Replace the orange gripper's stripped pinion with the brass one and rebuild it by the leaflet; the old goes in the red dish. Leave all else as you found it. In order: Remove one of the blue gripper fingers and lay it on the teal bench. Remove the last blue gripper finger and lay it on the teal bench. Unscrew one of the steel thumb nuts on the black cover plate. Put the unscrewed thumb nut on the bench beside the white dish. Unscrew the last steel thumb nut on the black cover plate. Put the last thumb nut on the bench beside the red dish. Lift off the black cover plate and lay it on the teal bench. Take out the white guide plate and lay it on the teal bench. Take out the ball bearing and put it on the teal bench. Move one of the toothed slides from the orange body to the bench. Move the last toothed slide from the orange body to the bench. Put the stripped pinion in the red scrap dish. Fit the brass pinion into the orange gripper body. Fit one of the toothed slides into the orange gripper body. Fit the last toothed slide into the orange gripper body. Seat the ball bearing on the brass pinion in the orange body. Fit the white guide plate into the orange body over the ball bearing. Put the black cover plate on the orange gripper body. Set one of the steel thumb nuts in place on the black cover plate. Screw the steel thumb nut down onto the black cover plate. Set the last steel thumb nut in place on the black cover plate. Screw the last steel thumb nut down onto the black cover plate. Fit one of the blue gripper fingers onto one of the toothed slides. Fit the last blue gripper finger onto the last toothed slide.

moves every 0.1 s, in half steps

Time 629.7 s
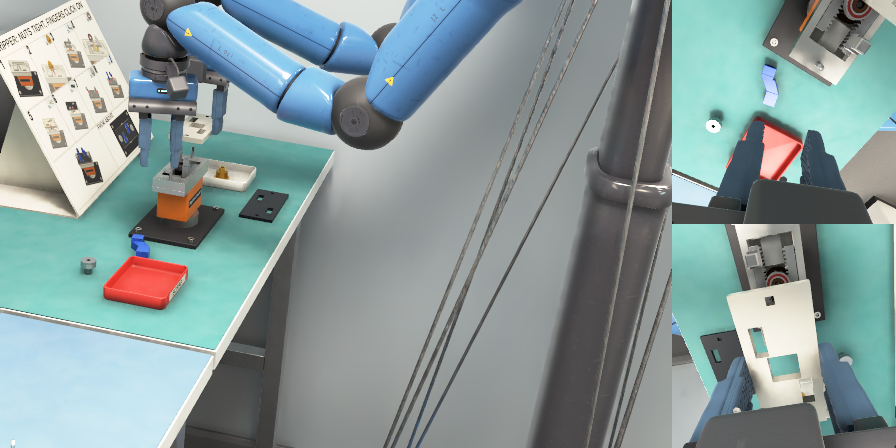C523 R458634646500600500402500518054e534596654 L449635604500600500599500517033e520597573

R530516604 L520498601
R528522603 L520500601
R528526600 L519506591
R526528599 L514510571
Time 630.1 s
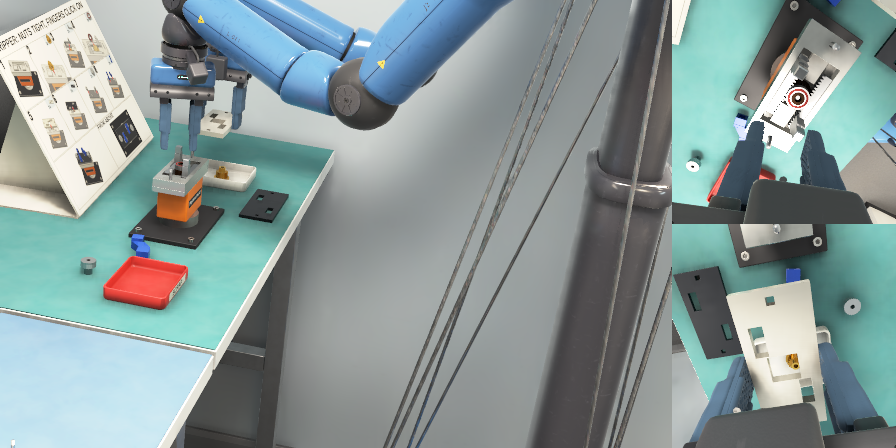C523 R464639668500600500402500518054e541600663 L453636625500600499599500517033e519594582

R526530599 L508514545
R529534598 L505512521
R527536597 L503504507
R526538596
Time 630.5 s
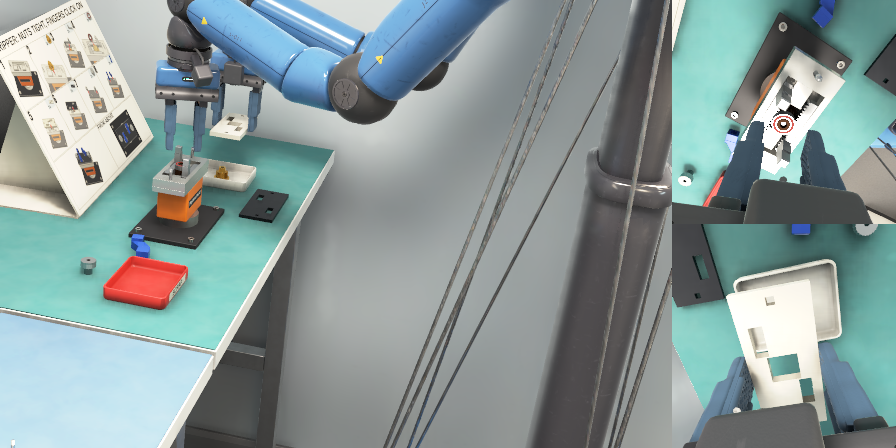C523 R470647690500600500402500518054e546602670 L454638629500600500599500517033e519593585

R527542594
R526548592
R525552590
R519554577
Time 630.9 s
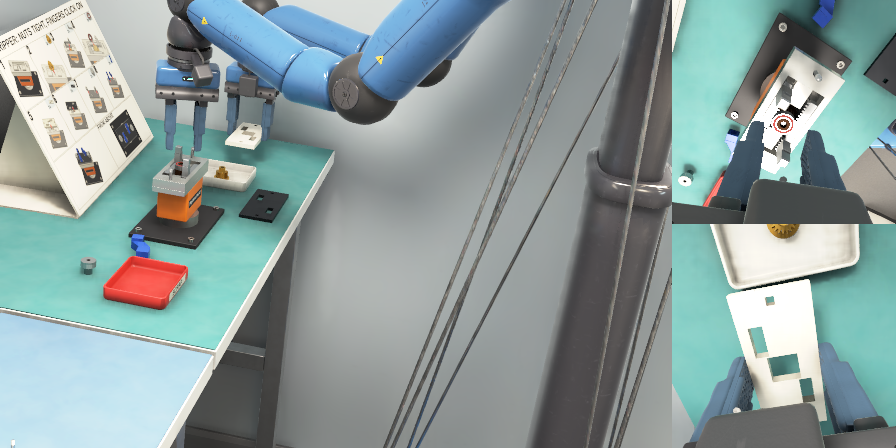C523 R475658711500600499402500518054e548602676 L454638629500600500599500517033e519593585

R514556554
R508546530
R502528511
R499512502
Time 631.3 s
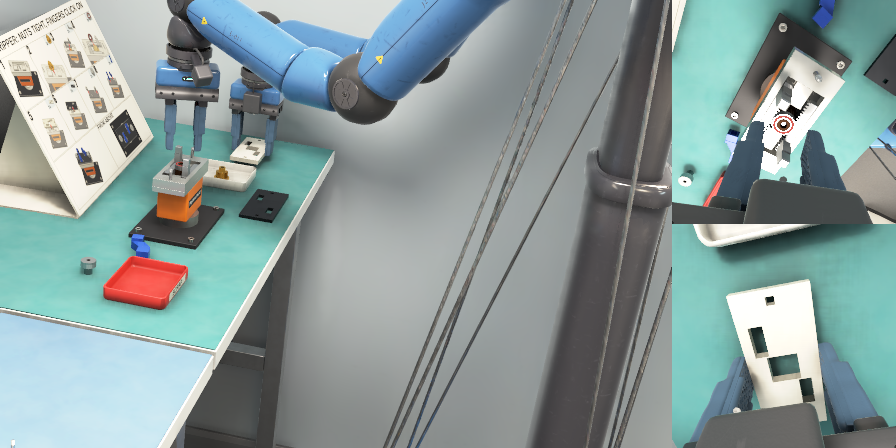C523 R477667717500600500402500518054e547601679 L454638629500600500599500517033e519593585

hold
R501498498
hold
L500500500
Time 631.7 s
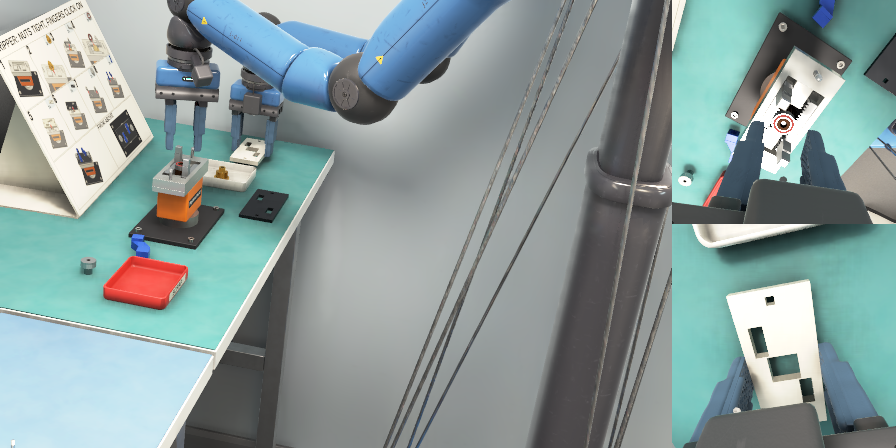C523 R477667717500600500402500518054e548601679 L454638629500600500599500517033e519593585

R500502500 L500508500
R500510500 L500522500
R500512500 L501530498
R500510500 L501528498
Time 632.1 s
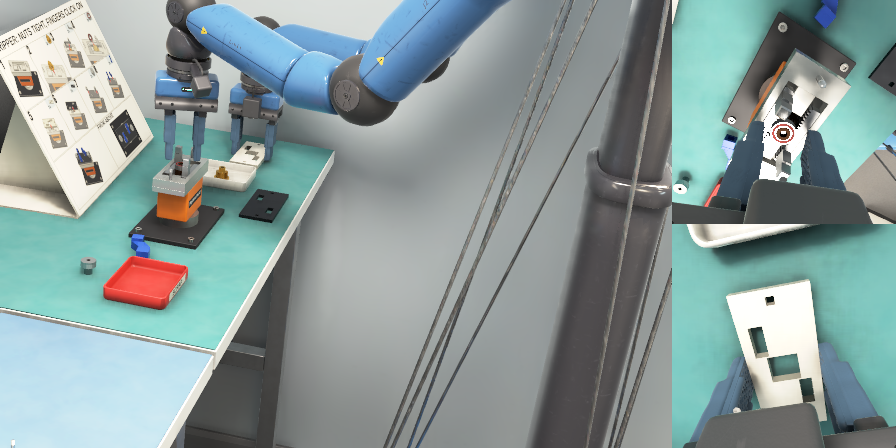C523 R477669717500600500402500518054e547601679 L454642629500600500599500517033e519593585

R500506500 L501522498
L500514500
L500508500
hold
